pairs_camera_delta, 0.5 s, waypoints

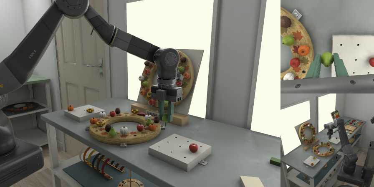R 98 91 828, 1 97 23, 79 13 -60, 27. Base. Camera 384, 0 -97 -23

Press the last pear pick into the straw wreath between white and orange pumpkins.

position x=-170 y=-25 z=+94 rotation rx=+0.0 ry=-0.1 rz=+0.2 grip=-10 | base forward=+0 left=+0 turn_left=+0.0
